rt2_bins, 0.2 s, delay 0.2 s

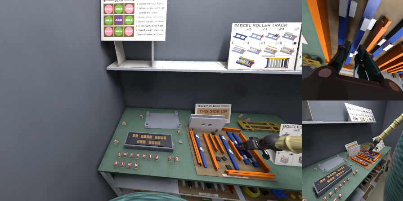R 625 -653 74, 43 1 -90, -1 100 0, 24. Base. Camera 136 -1 806, 81 8 -58, 10 -100 -1

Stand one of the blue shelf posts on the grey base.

0 130 130 129 128 129 128 200 128 128 128
